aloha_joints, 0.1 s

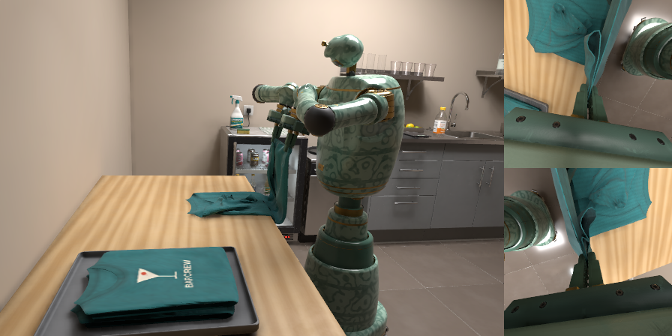R joints 95 31 -85 138 121 -121 58, 337 -94 260, 24 0 -97, 97 -1 24, 4. L joints 87 34 -76 140 126 -133 61, 338 113 262, 25 0 -97, -97 0 -25, 5. Torso joints 346. Base. Camera 752 1451 523, -20 -95 -24, -98 19 5
[1.516, 0.592, -1.333, 2.447, 2.192, -2.316, 1.062, 0.04, 1.662, 0.539, -1.480, 2.411, 2.103, -2.111, 1.010, 0.04, 0.346, 0.000, 0.000, 0.000]

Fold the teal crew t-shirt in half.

[1.515, 0.594, -1.331, 2.447, 2.193, -2.316, 1.060, 0.00, 1.662, 0.538, -1.480, 2.410, 2.106, -2.111, 1.010, 0.00, 0.346, 0.025, 0.001, 0.000]
